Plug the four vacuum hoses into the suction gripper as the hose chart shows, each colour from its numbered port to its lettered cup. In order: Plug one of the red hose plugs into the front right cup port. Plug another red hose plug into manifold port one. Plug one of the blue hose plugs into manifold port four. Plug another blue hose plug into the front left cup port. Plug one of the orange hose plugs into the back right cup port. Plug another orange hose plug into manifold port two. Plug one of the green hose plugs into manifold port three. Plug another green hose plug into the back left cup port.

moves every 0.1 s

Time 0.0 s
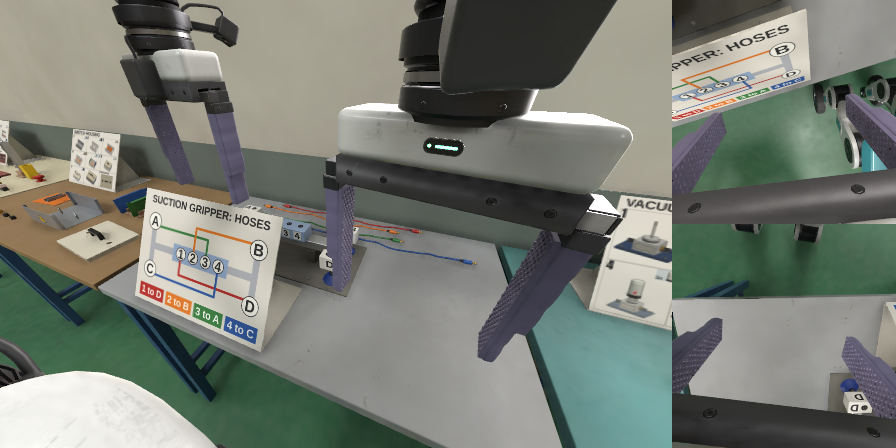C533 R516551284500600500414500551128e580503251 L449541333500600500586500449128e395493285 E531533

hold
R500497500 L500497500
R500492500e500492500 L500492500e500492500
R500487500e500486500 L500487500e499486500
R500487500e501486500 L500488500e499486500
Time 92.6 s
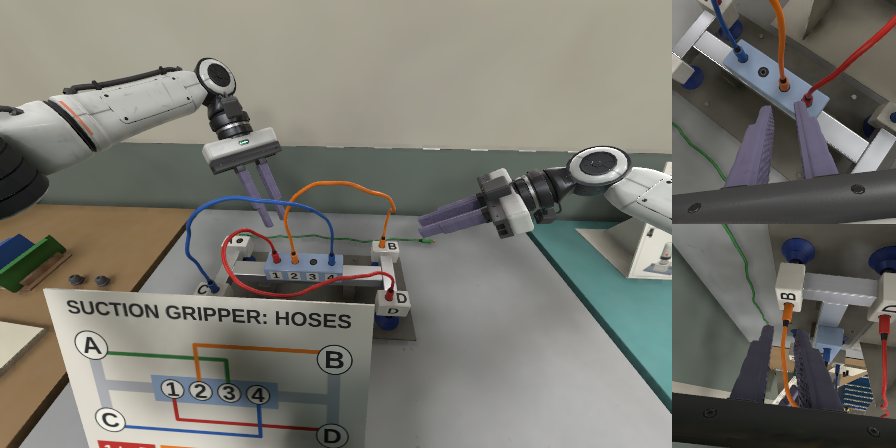C543 R547588339426564520479507402023e628550256 L468581337533587464426500432023e409530297 E502543

R520492503500496484506 L484490512512484512506
R517496505500495481500e492484517 L482493511511484513500
R516499508500495479500e489481521 L481495511510484513500
R516502511500496477500 L480497512510484513500
R514503513500496476509 L478499513509485514509
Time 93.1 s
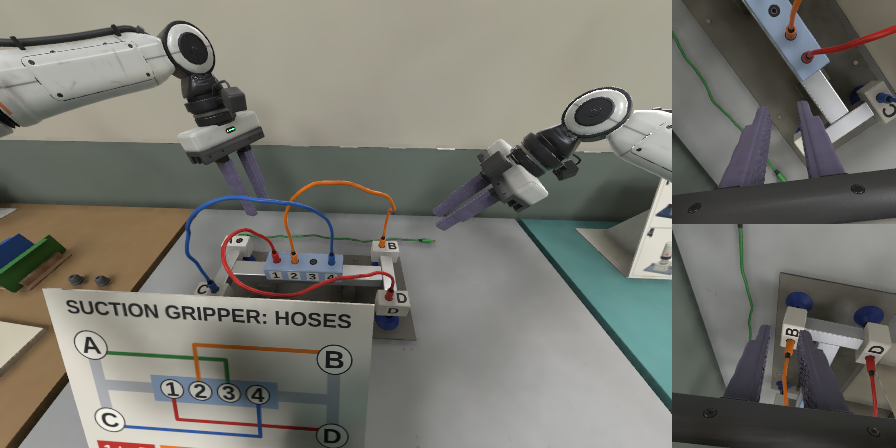C543 R557586343455588515492513401033e623541265 L457578344516598491451501413033e400520291 E502543

R512505514500495476500 L477502514507487514500
R512508516500495476503 L477504515506488514503
R511510518500496476500 L477507516506490514500
R510510519500496476500 L476509517505491513500e510493504
R509512519500495476500 L476511519504492513500
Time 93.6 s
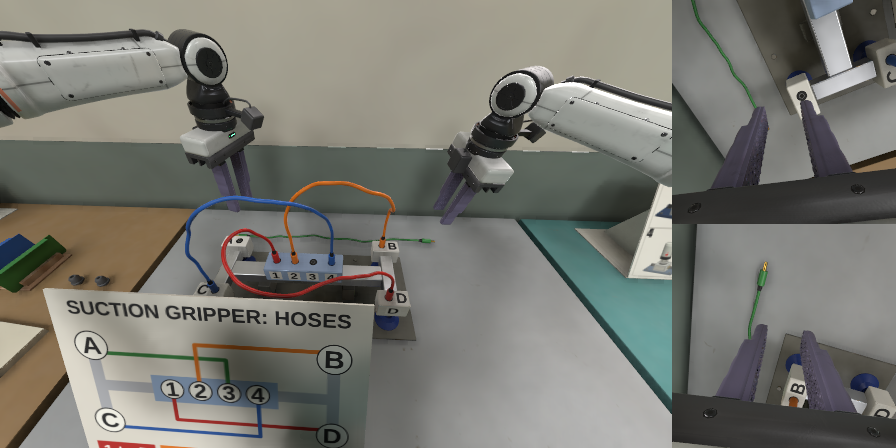C543 R563591352497599512507512401036e609535281 L444582353491600503470500404036e403516291 E502543

R509514520500495477500 L476514520504494513500
R509517521500496477500 L476519521503495513500
R508518522500496476500 L476522523503496513500
R507521522500496476500 L477527525503497513500
R506525520500496477500 L478533526503498513500
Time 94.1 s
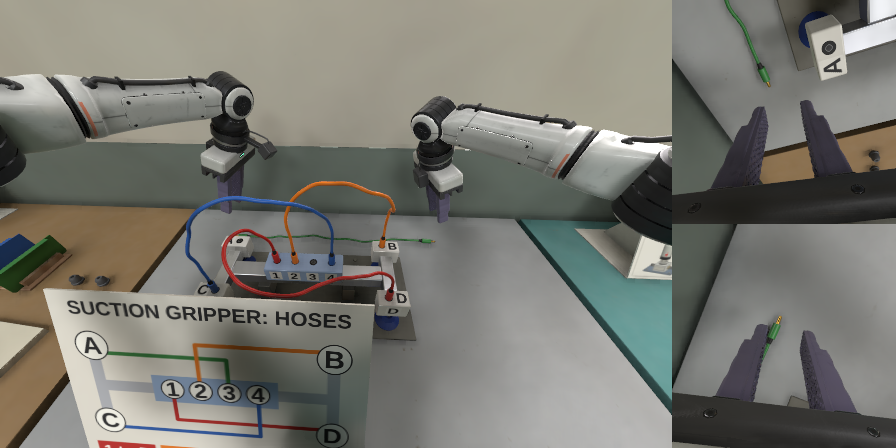C543 R568601364540591512518505402036e587535294 L431594366466594507479499402036e413521297 E502543

R505527517500496479500 L482540525503499512500
R504528513500497483500 L488543523502499510500
R502524508500498490500e477513505 L493538516502500506500e523524510
R501518503 L498528509
R500509500 L500514504
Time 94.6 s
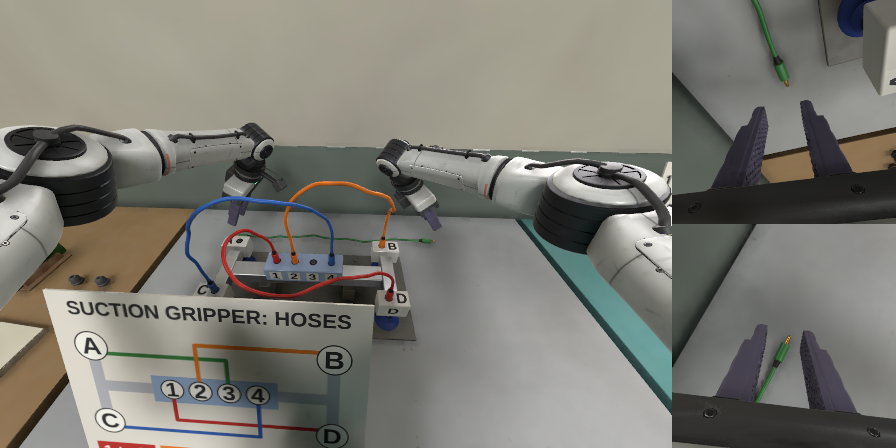C543 R570613369558581513522499403036e571542298 L426613374455589509480499402036e425534302 E502543

L501505501
hold
L500500500
R500502500 L500503500
R500512500 L502523500
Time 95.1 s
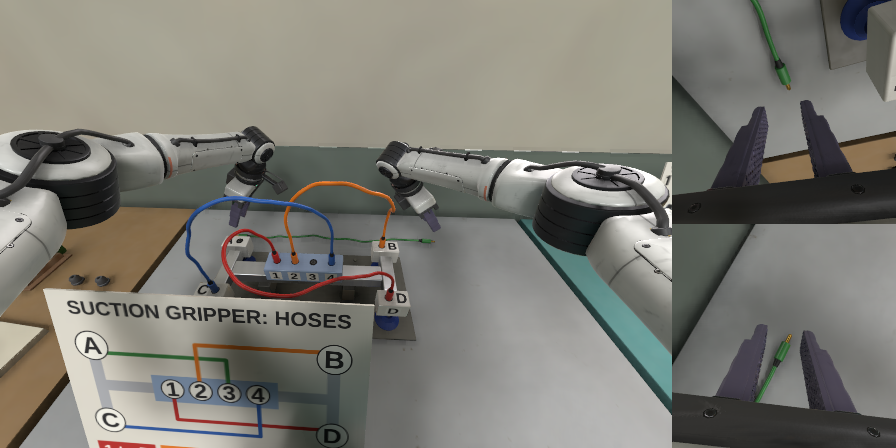C543 R570614369558581513523500403036e571543298 L426616375455589509480500402036e425535303 E502543

R499523500 L503540499500499499500
R499528500500500501500 L503530499
R499526500 L501511500
R500522499 L500508500
R500520499 L500514500
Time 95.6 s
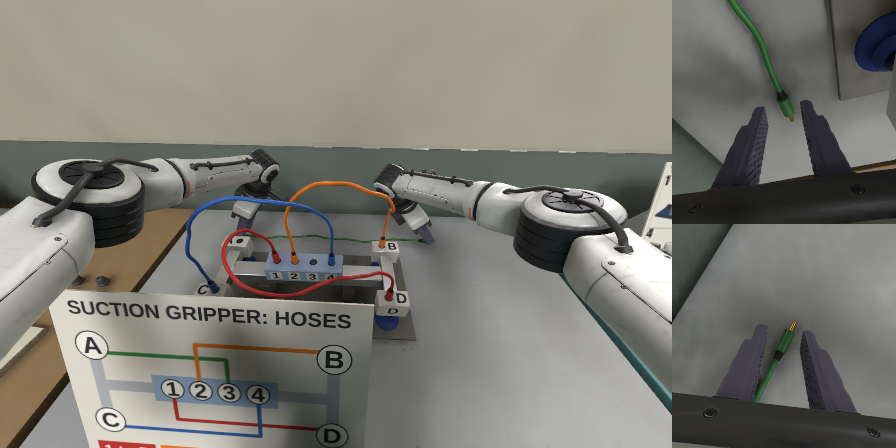C543 R569628368557581513522500403036e568551298 L427628374456589509481500402036e428544303 E502543

R500515501 L500514500
R500509500 L500509500
R500503500 L500503500
hold
hold
R499502500500500500486 L500501500500500500464
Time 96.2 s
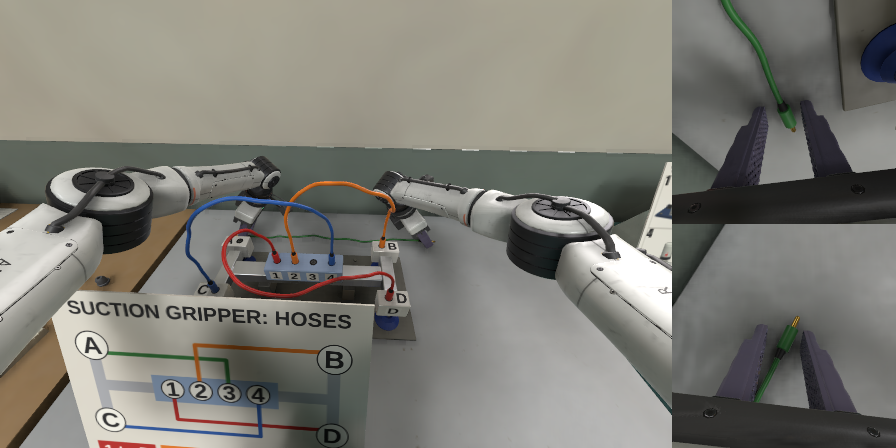C543 R570631369557581513523500403036e567553298 L427631374456589509480500402036e429546303 E502543

hold
hold
hold
hold
R500502501500500501496
